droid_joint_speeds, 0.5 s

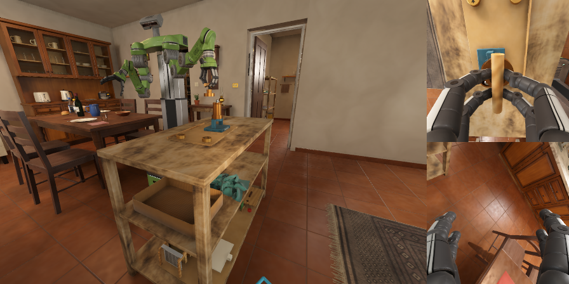R joints -25 -32 53 123 27 -126 93, 452 -104 1107, 70 0 -71, 59 -55 58, 126, tips 18 -74 147, 18 74 147, -18 74 147, -18 -74 147. L joints 62 43 56 12 57 -144 85, 349 709 1109, 0 0 -100, 1 -100 0, 9, tips 19 12 145, 18 -13 145, -18 -13 145, -18 12 144. Torso joints 762. Base. Camera 1260 1237 1083, -83 -46 -30, -48 88 -2

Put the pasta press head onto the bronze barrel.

[0.01, 0.00, 0.00, 0.00, 0.01, 0.01, -0.01, 0.00, 0.000, 0.000, 0.000, 0.000, 0.000, 0.000, 0.000, 0.000, 0.000, 0.000, 0.000, 0.000, 0.17, 0.05, -0.11, 0.04, -0.03, 0.05, -0.22, 1.00, 0.000, 0.000, 0.000, 0.000, 0.000, 0.000, 0.000, 0.000, 0.000, 0.000, 0.000, 0.000, 0.000, 0.000, 0.000, 0.000]
